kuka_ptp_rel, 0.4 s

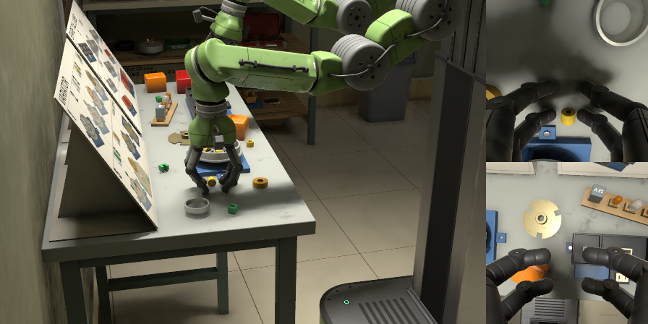R joints -11 -22 71 72 133 126 -128, 529 -117 141, 34 3 -94, 8 -100 0, 30, tips 18 -23 131, 18 23 131, -18 23 131, -18 -23 131. L joints 5 18 28 55 136 127 -51, 583 242 15, 0 -1 -100, 100 -1 0, 25, tips 18 20 147, 18 -21 146, -18 -20 146, -18 20 146. Torso joints 757. Base. Camera 748 1464 605, -17 -90 -40, -98 19 -1

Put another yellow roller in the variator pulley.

R: PTP_REL {A1 0.00, A2 -0.09, A3 0.03, A4 0.08, A5 -0.01, A6 0.02, A7 -0.01}
R: GRIP(30.5)
L: PTP_REL {A1 -0.01, A2 -0.38, A3 1.02, A4 0.21, A5 -0.86, A6 1.36, A7 -0.84}
L: GRIP(28.1)
L: SET_thumb({thumb_x 0.0, thumb_y 1.2, thumb_z -0.7})
